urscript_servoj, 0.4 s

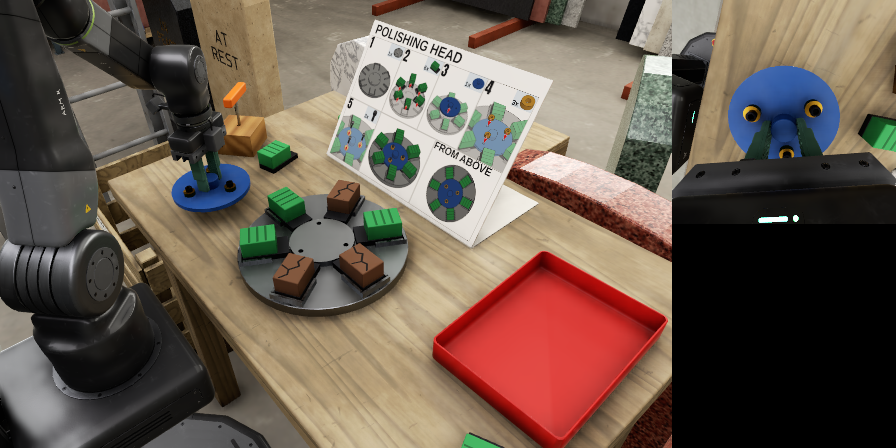R joints -43 22 110 0 47 103, 359 194 67, 0 0 -100, 86 50 0, 33. Torso joints 415. Base. Camera 67 -642 631, 44 63 -64, 79 -61 -6
servoj([-0.7584, 0.3917, 1.9249, 0.0005, 0.8238, 1.8016])
rq_move(178)
set_torso([0.415])
set_base([0.000, 0.000, 0.0000])

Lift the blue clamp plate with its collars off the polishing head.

servoj([-0.7586, 0.4807, 1.9614, 0.0014, 0.6996, 1.8009])
rq_move(201)
